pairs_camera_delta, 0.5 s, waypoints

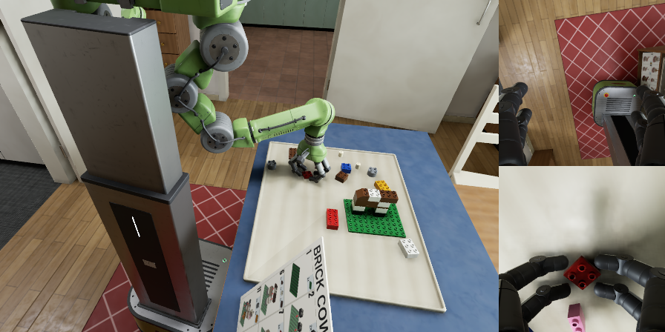R 203 34 1061, -1 76 65, -82 -38 43, 27, tips 18 -21 130, 18 22 131, -18 21 130, -18 -21 130. L -466 -413 1377, -1 76 65, 95 21 -23, 126, tips 18 74 147, 18 -74 147, -18 -74 147, -18 74 147. Base. Camera 1580, 1 -76 -65

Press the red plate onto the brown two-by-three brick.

R: position x=+0 y=+0 z=+0 rotation rx=-0.1 ry=+0.0 rz=+0.0 grip=-12 thumb thumb_x=+0 thumb_y=+5 thumb_z=+0 index index_x=+0 index_y=-6 index_z=-1 middle middle_x=+0 middle_y=-6 middle_z=+0 ring ring_x=+0 ring_y=+4 ring_z=+0 | L: position x=+0 y=+0 z=+0 rotation rx=+0.1 ry=+0.0 rz=+0.0 | base forward=+0 left=+0 turn_left=+0.0
